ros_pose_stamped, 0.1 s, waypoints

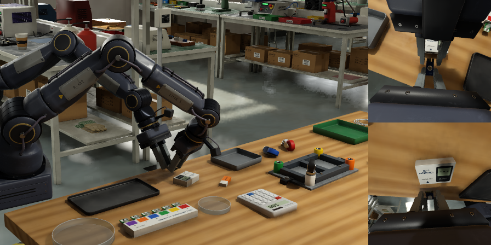R 490 -351 36, -19 47 -86, -92 -38 -1, 31. L 477 -318 35, 19 -46 -87, -93 -38 0, 19. Camera -381 -1655 661, 54 79 -29, 83 -56 2
right_pose: {position: {x: 0.4905, y: -0.3513, z: 0.0363}, orientation: {x: -0.802, y: 0.536, z: 0.217, w: 0.148}}
right_gripper: {position: 0.0310}
left_pose: {position: {x: 0.4771, y: -0.3182, z: 0.0346}, orientation: {x: 0.802, y: -0.538, z: 0.214, w: 0.144}}
left_gripper: {position: 0.0187}

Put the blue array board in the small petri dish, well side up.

right_pose: {position: {x: 0.4910, y: -0.3514, z: 0.0366}, orientation: {x: -0.802, y: 0.539, z: 0.214, w: 0.143}}
right_gripper: {position: 0.0120}
left_pose: {position: {x: 0.4770, y: -0.3182, z: 0.0346}, orientation: {x: 0.803, y: -0.537, z: 0.213, w: 0.145}}
left_gripper: {position: 0.0089}
